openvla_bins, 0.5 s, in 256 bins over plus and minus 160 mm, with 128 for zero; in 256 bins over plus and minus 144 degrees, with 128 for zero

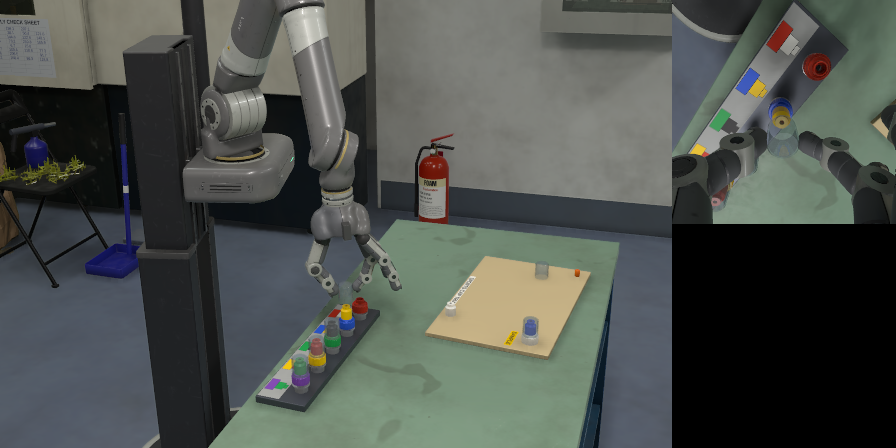R 19 118 1787, 9 92 39, 97 -16 17, 25, tips 0 -26 176, 30 95 176, 0 22 177, -30 94 176. Base. Camera 1718, -3 -93 -37

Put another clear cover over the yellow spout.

129 142 133 128 128 128 17 128 128 128 128 128 128 128 128 128 128 128 128 128 128 128
